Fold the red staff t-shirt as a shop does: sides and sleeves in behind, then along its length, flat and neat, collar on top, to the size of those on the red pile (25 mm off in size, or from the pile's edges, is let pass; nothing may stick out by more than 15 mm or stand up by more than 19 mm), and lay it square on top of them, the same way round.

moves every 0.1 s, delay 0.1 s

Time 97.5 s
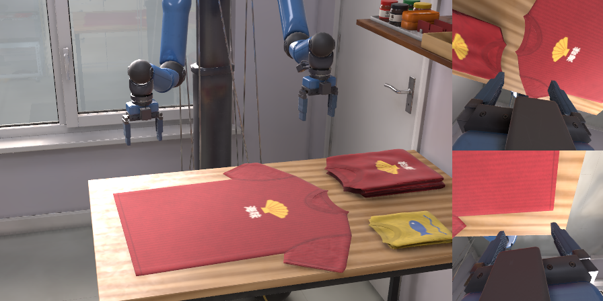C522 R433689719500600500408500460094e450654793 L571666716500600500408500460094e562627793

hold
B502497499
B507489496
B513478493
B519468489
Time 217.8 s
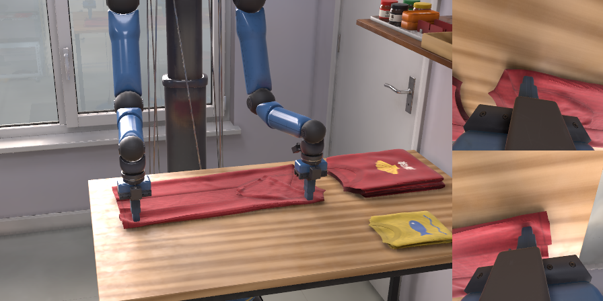C522 R430732666500600500404500472000e417667745 L568732704500600500404500472000e530672774

R484498496 L515498504
R486493496 L514493504
R488488496 L512488504
R493486498 L507486503
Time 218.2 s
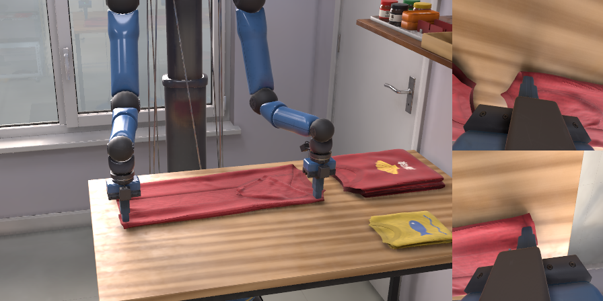C522 R423730664500600500404500472000e415667743 L575731706500600500404500472000e532672773

R498485501 L501485502
R500484502 L499484502
R500483503 L498483502
R501484503 L498483502
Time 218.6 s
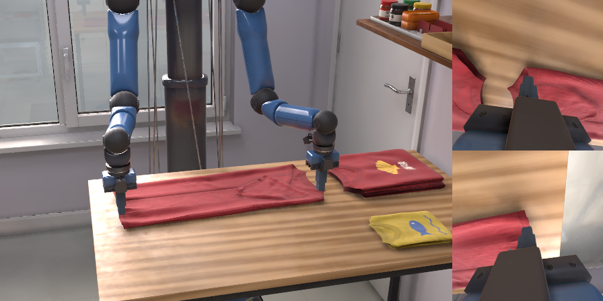C522 R421725664500600500404500472000e414667743 L576725707500600500404500472000e533672774

R501485503 L498484502
R501486503 L497486502
R501489503 L497489502
R501492502 L498492501
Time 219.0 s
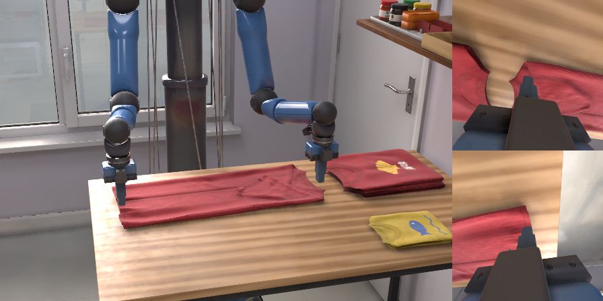C522 R421717665500600500404500472000e415667744 L575717708500600500404500472000e533672774

R501495502 L499495501
hold
L500499500
hold
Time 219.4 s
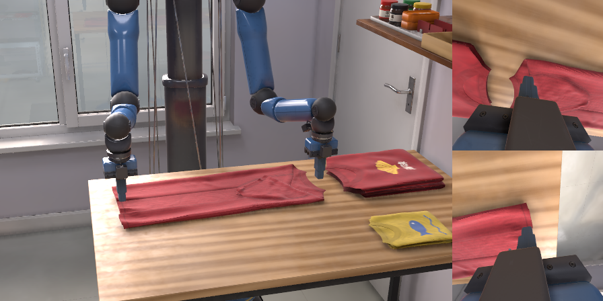C522 R422715666500600500404500472000e415667745 L575715708500600501404500472000e533672774

L500500500499500500500
hold
hold
R500499502 L498499500
R499498504499500500510 L495499499500500500510
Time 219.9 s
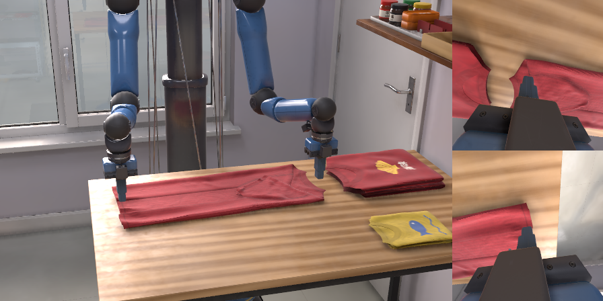C522 R422715666500600500404500472000e415667745 L575715708500600500404500472000e532672774

R498497507499500500507 L491499497500500500506
R498496511499500500509 L488499496500500500508
R497496516498500499500 L484498495
R497494519498500499511 L479498494499500500511
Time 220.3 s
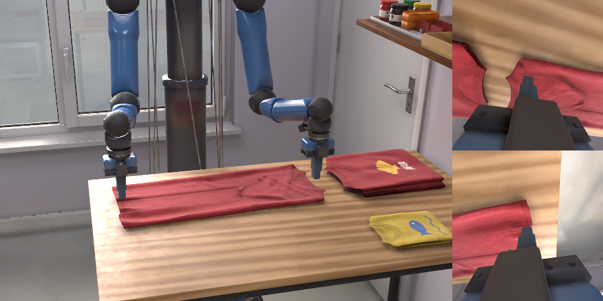C522 R421713669500600499404500472002e414669748 L571715707500600500404500472000e531672774

R496493522498500499500 L474498492
R495493523498500499507 L470498491499500500505
R495493523497500499500 L465498489498500499500
R496493523497500500505 L462497488498500499507
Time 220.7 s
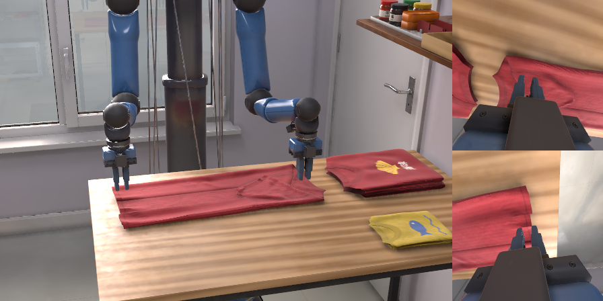C522 R420711678502600495404500472018e413672758 L560714704500600499404500472016e528673775

R496493524498500500500 L459496487
R495493524498500499505 L457496486499500500507
R495493524498500499500 L456496486498500500500
R496493524498500499505 L456496486498500500506
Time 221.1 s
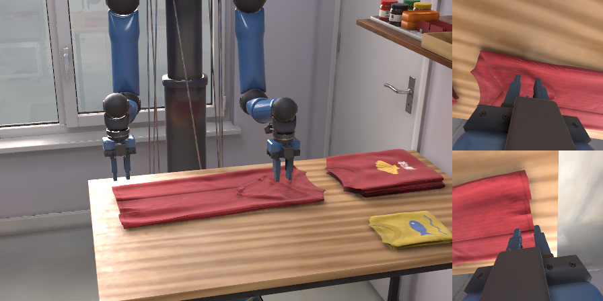C522 R418707689502600491404500472028e412675770 L542712698502600496404501472030e523673775

R496493523498500499500 L457496486498500500500
R496493523497500499505 L457496486498500500507
R496493524497500499500 L456496486
R496493524498500499504 L456496486499500501500
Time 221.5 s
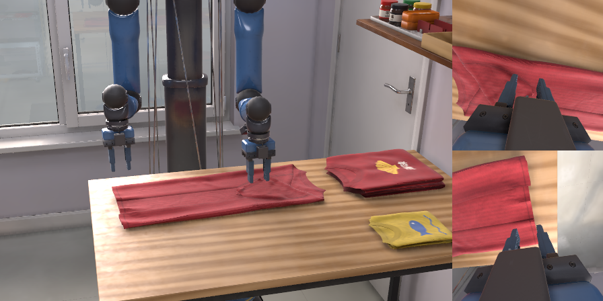C522 R416705698504599487404500472038e411676781 L525711693503600494404501471042e519673773

R496493522498500500500 L457496486
R496494519498500500500 L457495486
R497495516 L456495487
R497496512499500499503 L456495488501500500503
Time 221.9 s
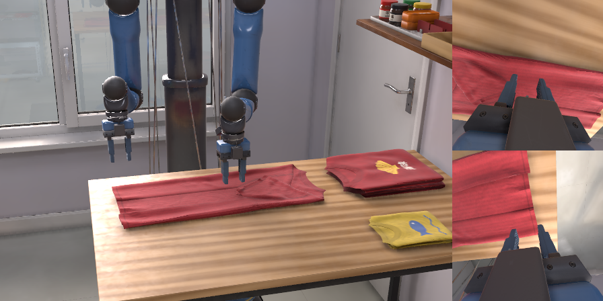C522 R415701708504598483404499472042e411675792 L505709687502600493404500471043e514671767

R498498508 L456495488
R499499505 L456495487501500501500
L456495487
L456494488501501501503
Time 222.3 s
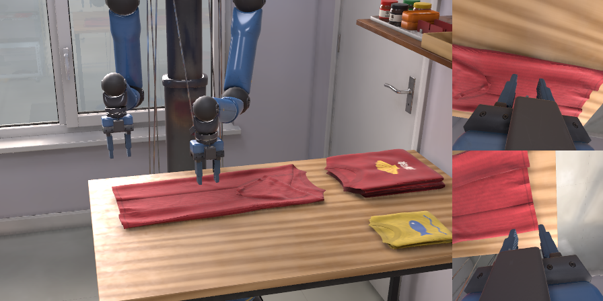C522 R414700713505598482404500472045e412675797 L483707681502600494404501471043e506667758

L456494489502501501500
L456494489
L455494489501500501500
R500499501 L456494489
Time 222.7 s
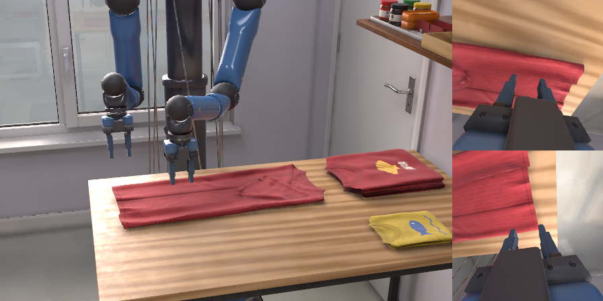C522 R414700713505598482404500472045e412675797 L463705676502600497404501472046e496660749

L458494489501500501500
L460494490
L464495491501500501500
L468495493
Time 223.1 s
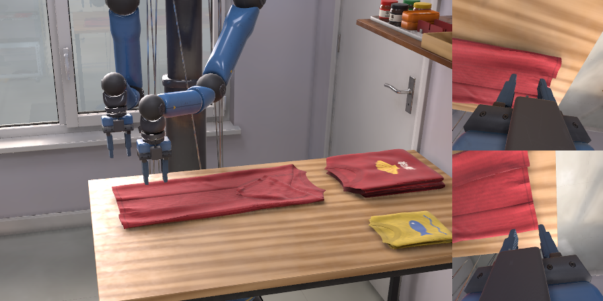C522 R414700713505598482404500472045e412675797 L444702671501600498404501472046e485649741

L473496494
L477496494500500501500
L482497495
L486497496
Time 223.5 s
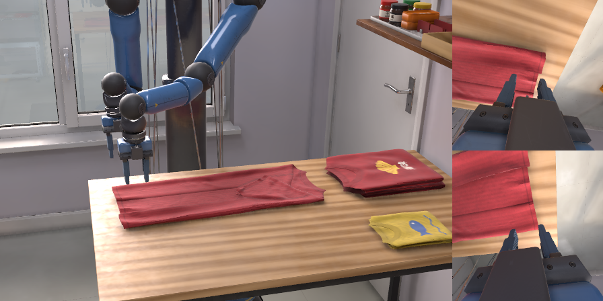C522 R414700713505598482404500472045e412675797 L432701669501600500404500472046e477638735

L491498498501500500500
L495499499
L497500500
L499499500
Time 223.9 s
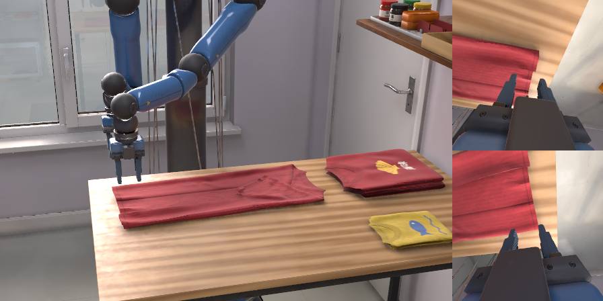C522 R414700713505598482404500472045e412675797 L427700668501600501404501472046e473631732

hold
R500500500
hold
R500504500e500504501 L500504500e501505501
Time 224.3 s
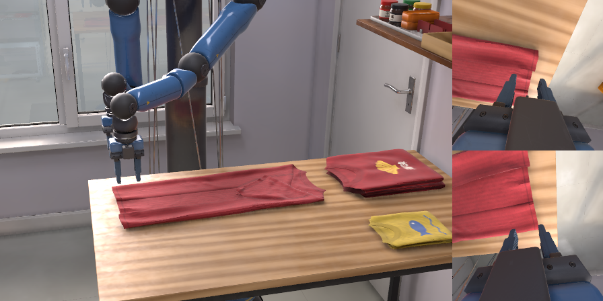C522 R414700713505598482404500472045e412675797 L427700668500600500404500472046e473631732

R500511500e500511501 L500512500e501513501
R500519500e500518501 L500519500e500519500
R500524500e500521502 L500524500e500521500
R500526500e500521503 L500526500e500520499
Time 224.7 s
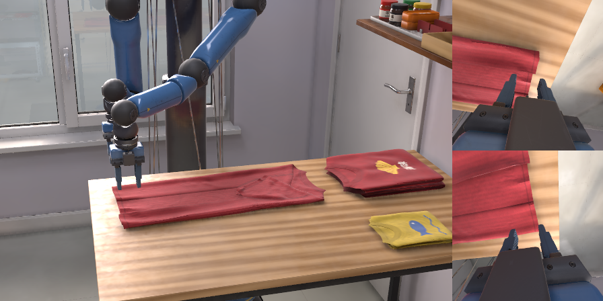C522 R414706713505598482404500472045e412679797 L427706668500600500404500472046e473635732

R500524500e500520503 L500523500e500520500
R500520500e500520501 L500519500e500521500
R500519500e500520501 L500519500e500521500
R500519500e500520501 L500520500e500521500
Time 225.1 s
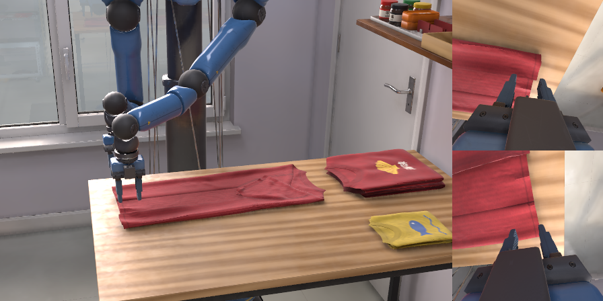C522 R414717713505598482404500472045e412688798 L427717668500600500404500472046e473644732

R500518500e500520500 L500519500e500521500
R500514500e500520498 L500515500e501522501
R501508500e500515498 L500508500e501517501
hold
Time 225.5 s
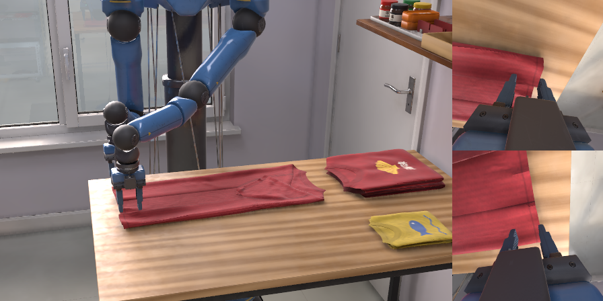C522 R414724713505598482404500472045e412698797 L427724668500600500404500472046e473654732

L500499500
hold
hold
R500501500 L500501500
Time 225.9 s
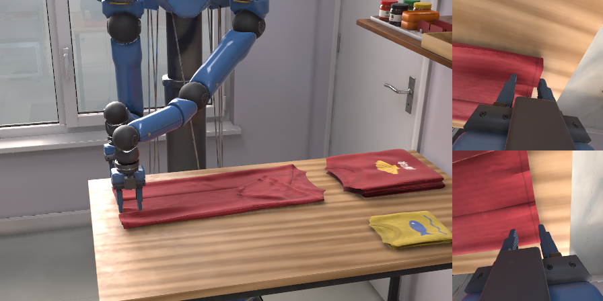C522 R414724713505598482404500472045e412699797 L427724668500600500404500472046e473655732

R500503501501500500500 L500503500
R500505501502500501500 L501505500
R501507501503500501500 L502507500
R501508501504500501500 L502508500
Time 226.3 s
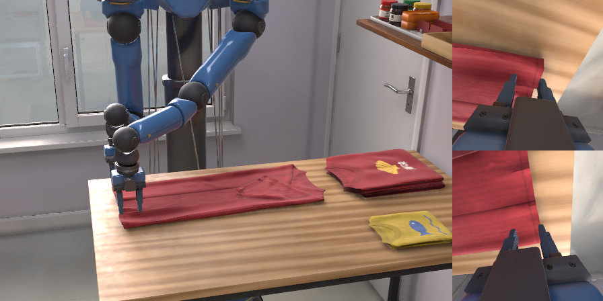C522 R414726713505599484404500472045e411699796 L427726668500600500404500472046e473655732

R501508500504500502500 L501508500
R501508500504500502500 L501508500499500501500
R501507501504500501500 L502508500
R501508502504500501500 L502508500500500500500
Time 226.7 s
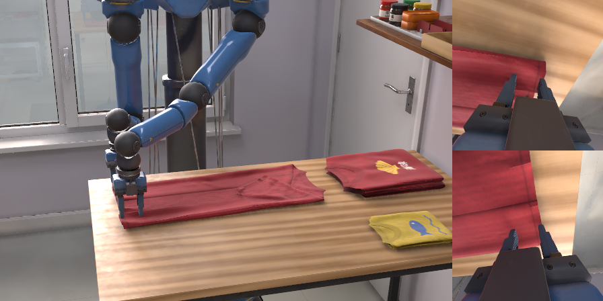C522 R414729713502599490404500472045e411699794 L428730667500600500404499472046e473655732

R501507501504500501500 L501507499
R500505500 L501505500
R500503500501500500500 L500503500
L500501500500500500497
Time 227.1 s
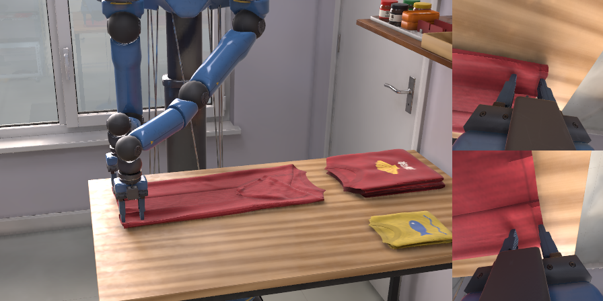C522 R415732714502600495404500472045e411700792 L428732667500600500404500472046e473654731

L500500500500500500509
hold
hold
hold
hold
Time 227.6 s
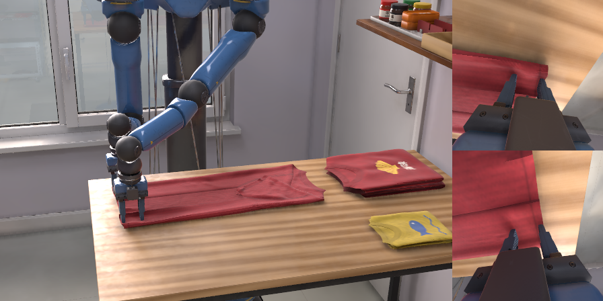C522 R415732714502600495404500472045e411700792 L428733667500600500404500472045e473653730

hold
R500501500
L500501500
R500501500 L500502500
R500501500 L500502500
R500502500
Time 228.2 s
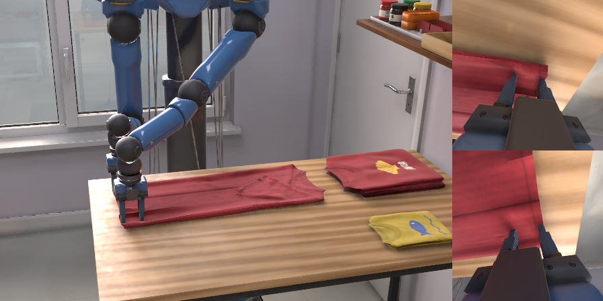C522 R415733714502600495404500472045e411700792 L428733667500600500404500472045e472652730

L501502501
hold
R500501500 L500502500
L500503500
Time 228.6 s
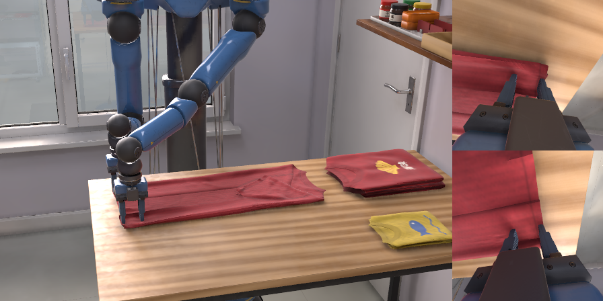C522 R415733714501600495404500472045e411700792 L428733667500600500404500472045e473652730

R500502500
R500502500501500500493 L501502501500500500494
R501502500 L502503501
R503502501500500500490 L503503501500500500490
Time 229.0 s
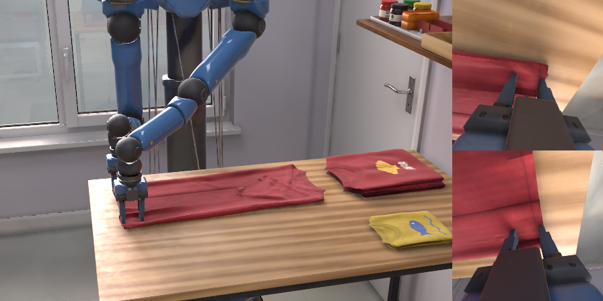C522 R415733714501600495404500472045e411700792 L428733667500600500404499472045e472652730

L504503502
R503502501 L504503502500500500490
R504502501
R503502501500500500490 L504504501501500499496
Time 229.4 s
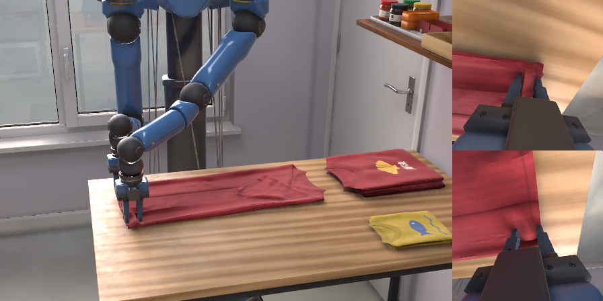C522 R415733714501600495404500472035e411700793 L429733668499600499404499472026e474656732

R503502500500500500490 L504504501
R503502500501500500490 L504504502501500499494
R503503500 L504503502
R503503501500500499494 L504503502500500500493
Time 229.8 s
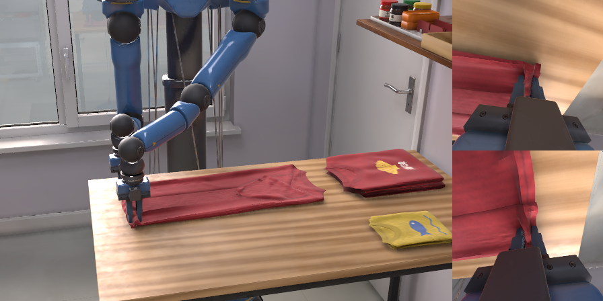C522 R417733714501600495404499472016e411700793 L430733668500600500404500472017e474657732

R504502501 L505504502
R503502501500500500495 L504504502501500500496
R503502501 L504504502
R504503501 L504504502
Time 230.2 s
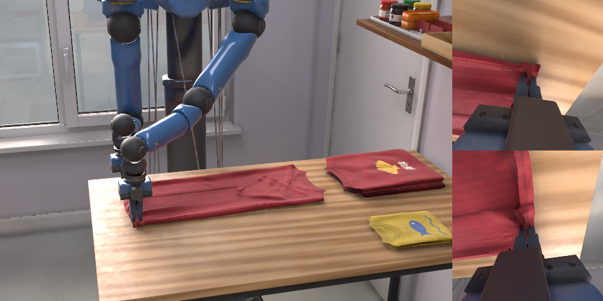C522 R418733715501600495404500472008e410699793 L431733668499600499404499472008e476660733

L504504502
R503502501 L504504502
hold
R502503500 L503503501
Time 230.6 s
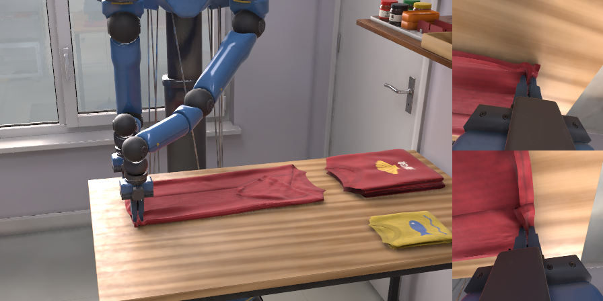C522 R419733715501600495404499472008e410699793 L432733668499600499404499472008e477661734

L502504501
R501503500
hold
hold
